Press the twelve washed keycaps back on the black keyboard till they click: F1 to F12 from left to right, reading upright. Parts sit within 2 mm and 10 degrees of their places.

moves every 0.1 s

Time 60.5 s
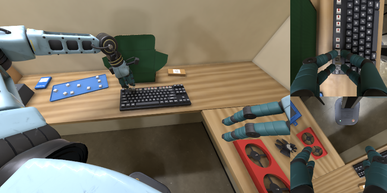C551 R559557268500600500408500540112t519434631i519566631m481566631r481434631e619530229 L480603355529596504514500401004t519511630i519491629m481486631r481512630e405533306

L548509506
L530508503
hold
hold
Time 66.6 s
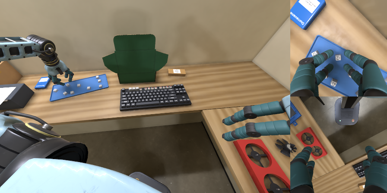C551 R559557268500600500408500540112t519434631i519566631m481566631r481434631e619530229 L384608367479596517564500576022t519519631i519481631m481480631r481520632e391530285

hold
hold
hold
hold
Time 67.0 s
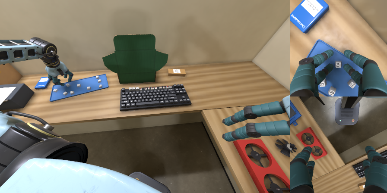C551 R559557268500600500408500540112t519434631i519566631m481566631r481434631e619530229 L381611369475595518560500580022t519519631i519481631m481480631r481520632e391532287

hold
hold
L500499499
L500499499
hold
L500499499
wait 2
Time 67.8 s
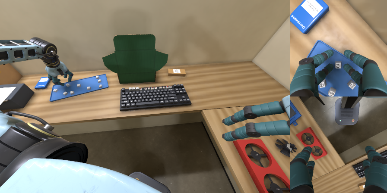C551 R559557268500600500408500540112t519434631i519566631m481566631r481434631e619530229 L381611370475595519560500580022t519519631i519481631m481480631r481520632e391532287

L500504498t500499499i500502499m500502499r500497499
L501509498t500496499i500507498m500507498r500492498
L501511498t500499500i500501500m500501500r500498500
L501509498t500497500i500505499m500505499r500495499
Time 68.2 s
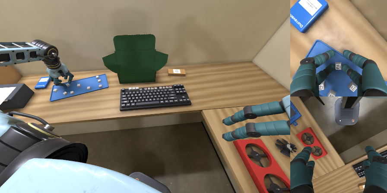C551 R559557268500600500408500540112t519434631i519566631m481566631r481434631e619530229 L381613370475595519560500580016t519517631i519484631m481484631r481515631e391533288

Lt500497501i500502501m500503501r500498501
Lt500498499i500504499m500504499r500496499
Lt500498500i500501500m500499500r500501500
Lt500498499i500503499m500504499r500496499
L500496499t500497499i500504498m500506498r500494498
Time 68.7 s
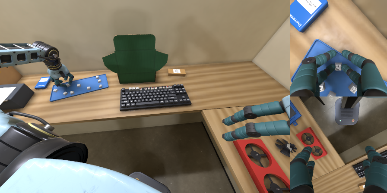C551 R559557268500600500408500540112t519434631i519566631m481566631r481434631e619530229 L381614370475595519560500580011t519514630i519487630m481485631r481514631e391534288

L500491499t500497499i500505498r500493498
L500483499
L502475498i500502500
L511464494500505500500
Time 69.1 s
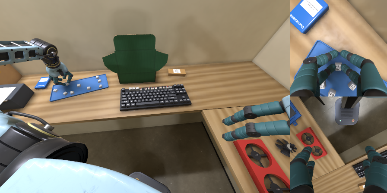C551 R559557268500600500408500540112t519434631i519566631m481566631r481434631e619530229 L381612370475595519560500580003t519511630i519492629m481486630r481513631e391532287

L522456490500512500500
L539454483500522500500t500502501i500495502m500501500r500501500
L555457478499531500500m500501501
L569462474499539500500i500495502r500501501
